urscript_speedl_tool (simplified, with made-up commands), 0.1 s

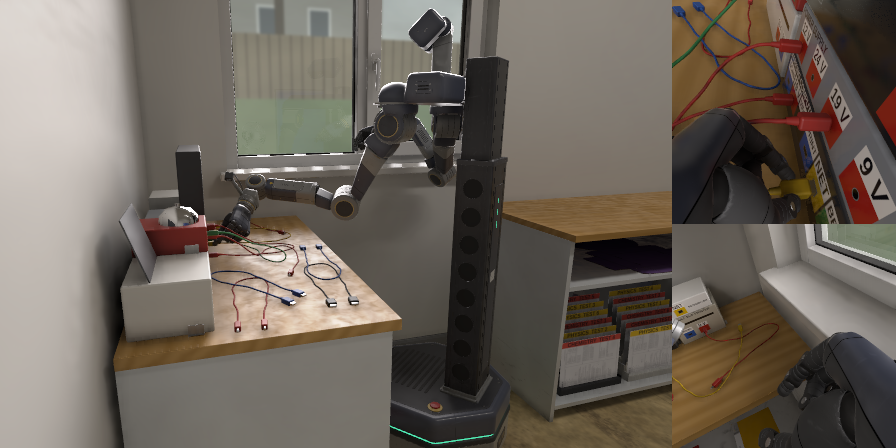R 102 131 1783, -32 68 -66, -90 0 44, 19, tips 15 23 125, 15 70 126, 6 43 74, -10 40 66, -21 39 60. L -365 374 1341, -69 67 -27, -43 -8 90, 2, tips 12 -34 123, 16 -58 125, 7 -45 63, -10 -43 56, -22 -42 51. Base. Camera 1175, 0 23 97, 100 0 0

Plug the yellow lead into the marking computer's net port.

right: speedl(in_tool([0.000, 0.000, 0.000, 0.00, 0.00, 0.00]), a=5)
right: rq_move(205)
right: set_thumb([0.000, 0.000, 0.000])
right: set_index([0.000, 0.000, 0.000])
right: set_middle([0.000, 0.000, 0.000])
right: set_ring([0.000, 0.000, 0.000])
right: set_little([0.000, 0.000, 0.000])
left: speedl(in_tool([0.000, 0.000, 0.000, 0.00, 0.00, 0.00]), a=5)
left: rq_move(255)
left: set_thumb([0.000, 0.000, 0.000])
left: set_index([0.000, 0.000, 0.000])
left: set_middle([0.000, 0.000, 0.000])
left: set_ring([0.000, 0.000, 0.000])
left: set_little([0.000, 0.000, 0.000])
set_base([0.000, 0.000, 0.00])
